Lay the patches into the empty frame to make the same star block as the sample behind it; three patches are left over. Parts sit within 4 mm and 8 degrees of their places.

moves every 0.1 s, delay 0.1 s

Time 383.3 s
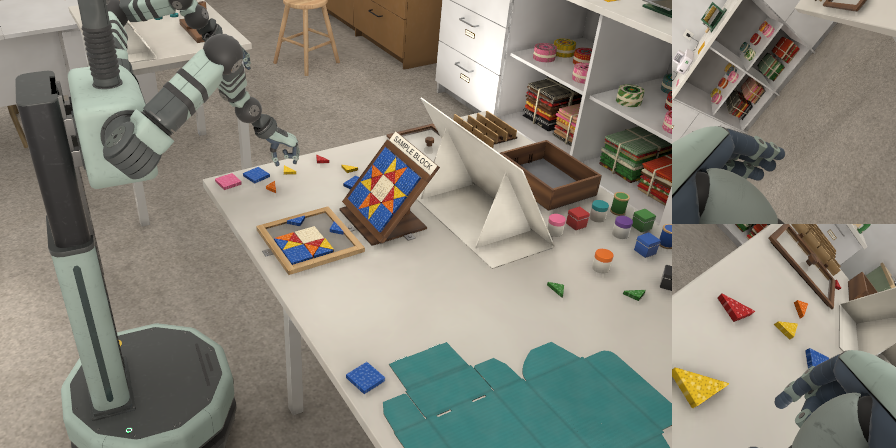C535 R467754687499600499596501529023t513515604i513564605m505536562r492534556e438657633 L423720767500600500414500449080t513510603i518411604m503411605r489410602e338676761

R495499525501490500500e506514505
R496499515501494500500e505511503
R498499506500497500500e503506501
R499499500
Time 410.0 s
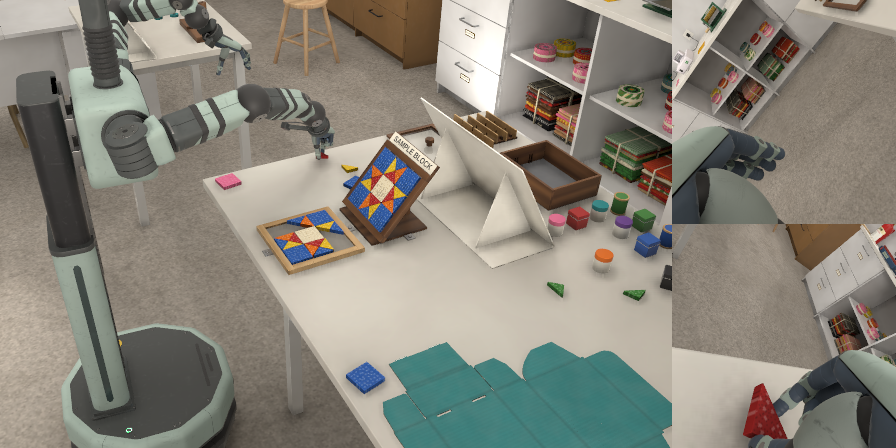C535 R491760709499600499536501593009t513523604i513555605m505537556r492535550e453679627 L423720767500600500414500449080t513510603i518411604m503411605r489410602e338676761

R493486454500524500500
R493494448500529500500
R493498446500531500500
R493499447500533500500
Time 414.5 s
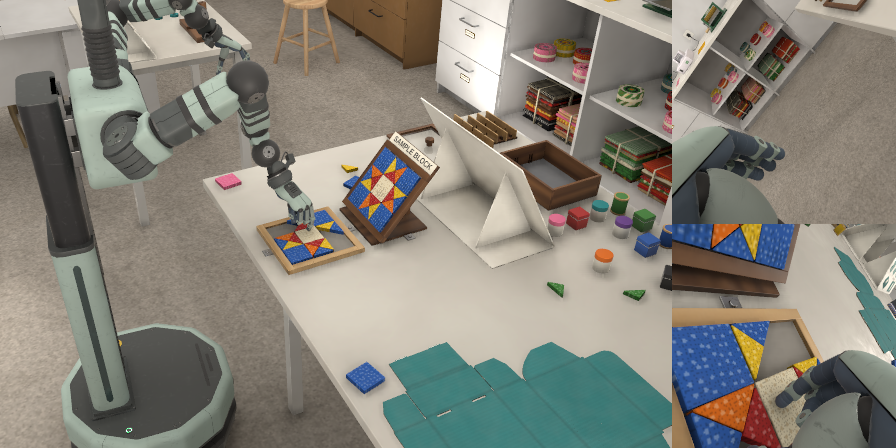C535 R480763619500600500576500435023t513516605i512567605m505536561r492534554e454660605 L423720767500600500414500449080t513510603i518411604m503411605r489410602e338676761

R504479479500501499500i500496500m500500501
R510485462500502499500t500496500i500499500
R514492450500502500500t500493500i500504500
R515497446500502500500t500490500i500508500e500501450
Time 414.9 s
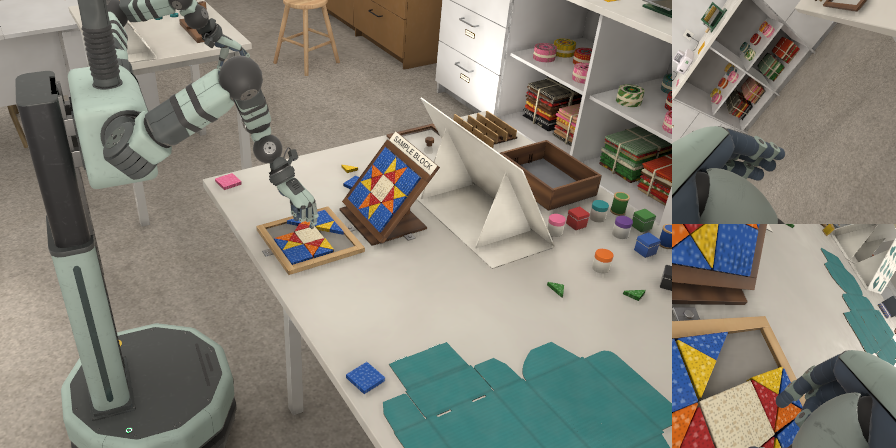C535 R484755606501600500575500434027t512513605i512567605m505536562r492534555e452653591 L423720767500600500414500449080t513510603i518411604m503411605r489410602e338676761

R516499446500502500500t500489500i500510500
R515499446500502500500t500489500i500510500
R515498447500502500500t500492500
R514498447500503500500
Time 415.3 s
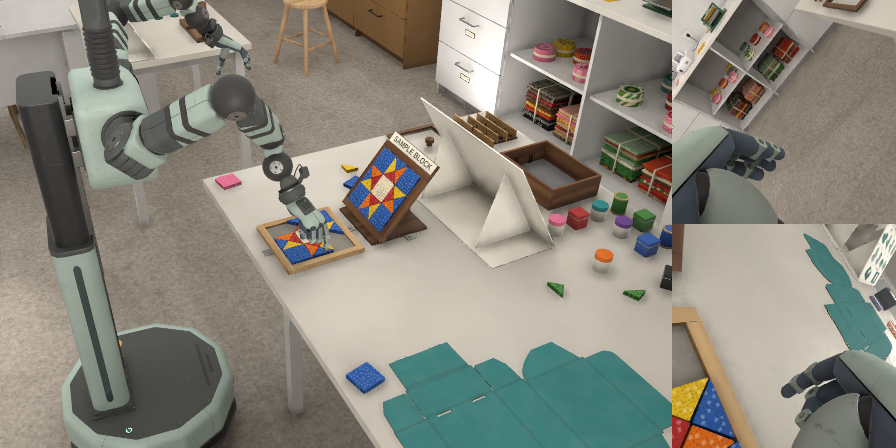C535 R491755583500600501573501432045t512500605i512579605m505536562r492534555e449655569 L423720767500600500414500449080t513510603i518411604m503411605r489410602e338676761

R514499447
R515499446499502499500
R515499446499503500500
R515498447500503500500e484512468
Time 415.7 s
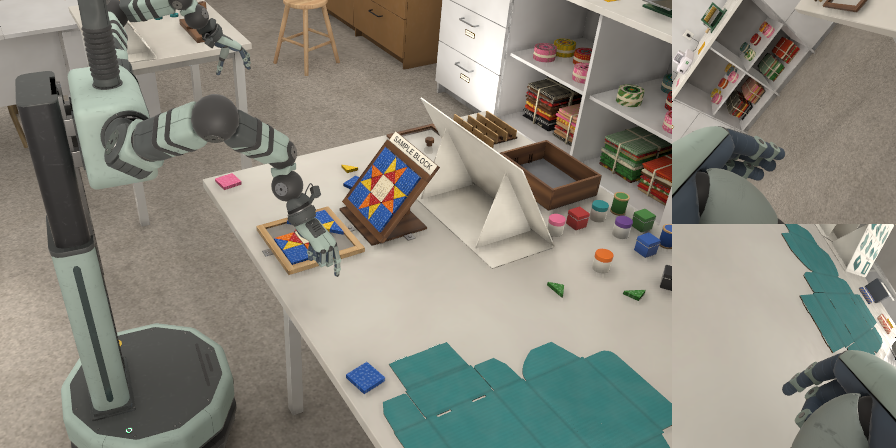C535 R497755561500600501570500429048t512498605i512580605m505536562r492534555e442658553 L423720767500600500414500449080t513510603i518411604m503411605r489410602e338676761

R514498447500503500500e485513471
R514499446499503500500e487513476
R514499447e490512482
R514499448500502499500
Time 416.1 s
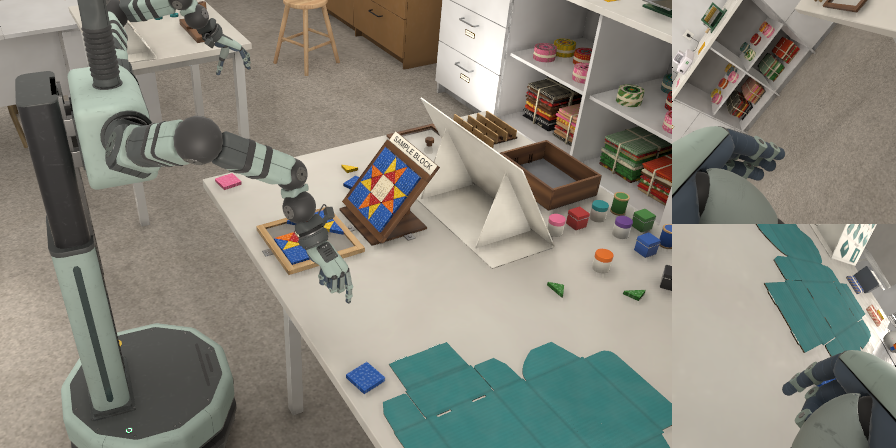C535 R503755538499600501568501427048t512498605i512580605m505536562r492534555e436663542 L423720767500600500414500449080t513510603i518411604m503411605r489410602e338676761

R514499448500503499500
R514499447500503500500
R514499447
R513499449500502500500
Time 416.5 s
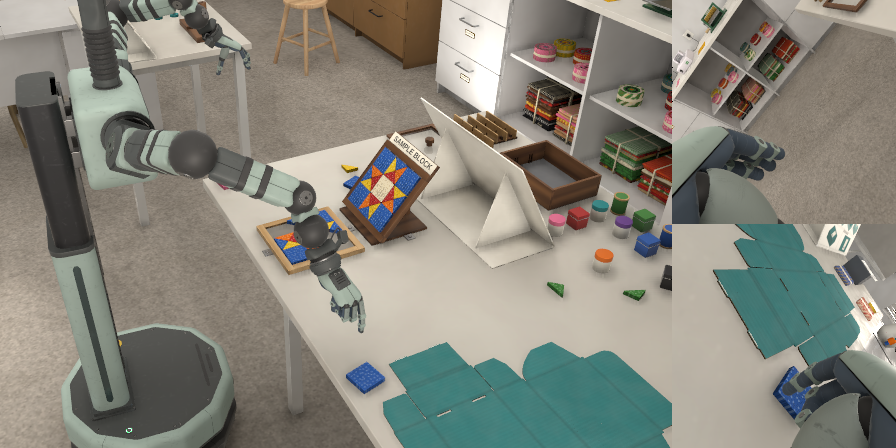C535 R509754519500600501566501425048t512498605i512580605m505536562r492534555e435667539 L423720767500600500414500449080t513510603i518411604m503411605r489410602e338676761

R512499454
R511499461499502499500
R508499470
R505499478
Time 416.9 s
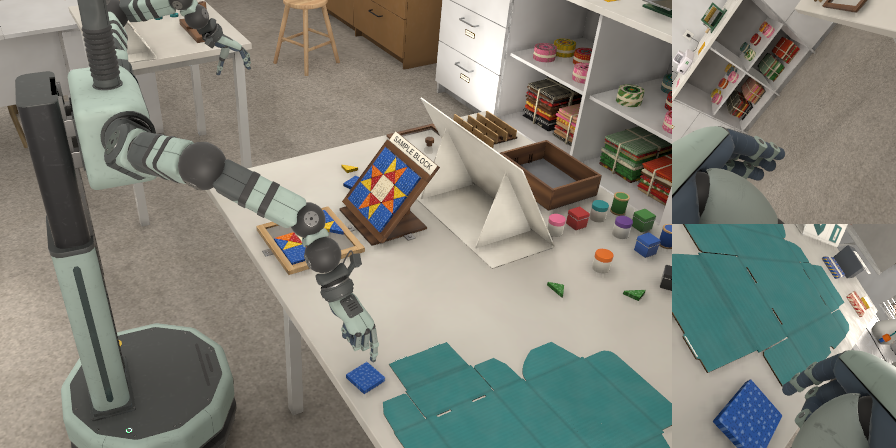C535 R515754499500600501564501423048t512498605i512580605m505536562r492534555e440674540 L423720766500600500414500449080t513510603i518411604m503411605r489410602e338676761

R502499488
hold
hold
hold
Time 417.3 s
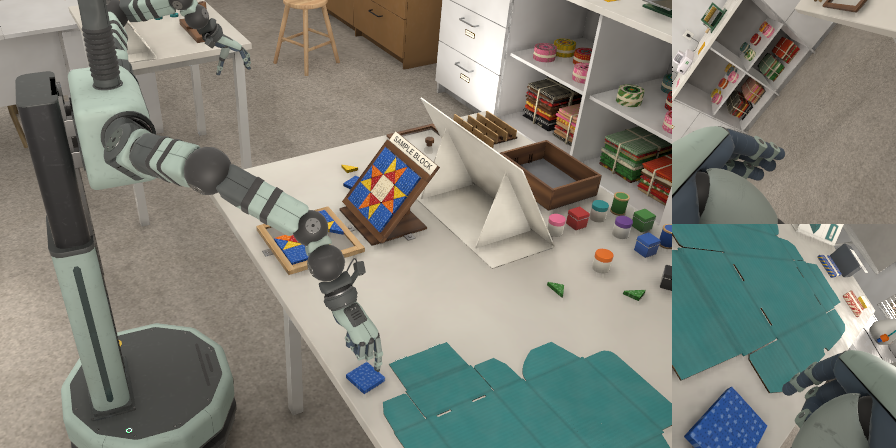C535 R515754496500600500564500423048t512498605i512580605m505536562r492534555e441676540 L423720766500600500414500449080t513510603i518411604m503411605r489410602e338676761

hold
hold
R498498501
hold
R498499501
